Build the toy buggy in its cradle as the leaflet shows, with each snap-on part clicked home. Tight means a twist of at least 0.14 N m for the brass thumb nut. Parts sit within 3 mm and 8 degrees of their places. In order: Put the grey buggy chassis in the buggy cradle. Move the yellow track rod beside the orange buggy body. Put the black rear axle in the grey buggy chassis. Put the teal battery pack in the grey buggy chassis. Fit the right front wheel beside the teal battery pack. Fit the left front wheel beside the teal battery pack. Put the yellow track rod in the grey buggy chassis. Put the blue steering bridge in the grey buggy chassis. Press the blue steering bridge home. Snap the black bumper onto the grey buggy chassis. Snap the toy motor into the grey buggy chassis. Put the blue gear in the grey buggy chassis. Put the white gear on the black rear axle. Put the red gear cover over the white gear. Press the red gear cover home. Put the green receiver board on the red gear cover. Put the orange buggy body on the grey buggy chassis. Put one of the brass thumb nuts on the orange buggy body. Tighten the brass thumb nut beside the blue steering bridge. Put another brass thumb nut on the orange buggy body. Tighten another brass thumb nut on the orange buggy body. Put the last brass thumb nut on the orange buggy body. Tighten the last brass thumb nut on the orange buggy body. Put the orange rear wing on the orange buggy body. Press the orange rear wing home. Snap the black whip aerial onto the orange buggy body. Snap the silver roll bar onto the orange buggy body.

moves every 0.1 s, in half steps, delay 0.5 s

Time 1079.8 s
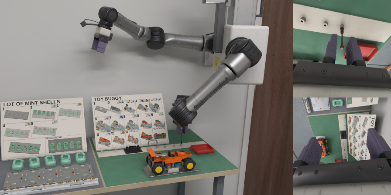C515 R443549638471595488463500593094e516535691 L555667665500600500595500530022e546610585

L500504500
hold
hold
L499500498500500500478
hold
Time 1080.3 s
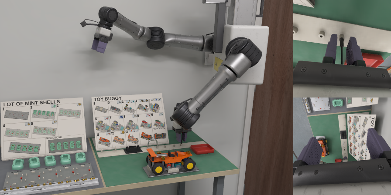C515 R443549638471595488463500593094e516535691 L556676665500600500596500530022e549613585

hold
hold
hold
hold
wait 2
L500492500
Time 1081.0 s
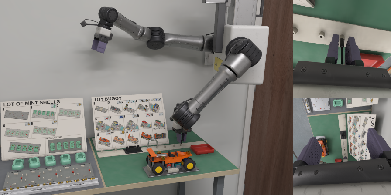C515 R443549638471595488463500593094e516535691 L555677665500600500596500530008e549613585

L500480500
L495462489
L486446466
L475442439e473464436
L466450416
L461460405
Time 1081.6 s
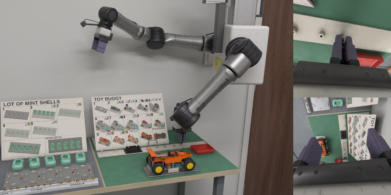C515 R443549638471595488463500593094e516535691 L556674665500600500596500530006e549613585

L460468401
L457474400
L456480399
L458486398
L458490398e519448411
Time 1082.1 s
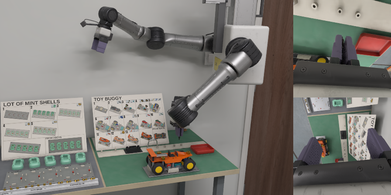C515 R443549638471595488463500593094e516535691 L548660646500600500596500530006e544604567

L464494410500502500500
L469500431
L481504455500500500500
L488504476
L495502489
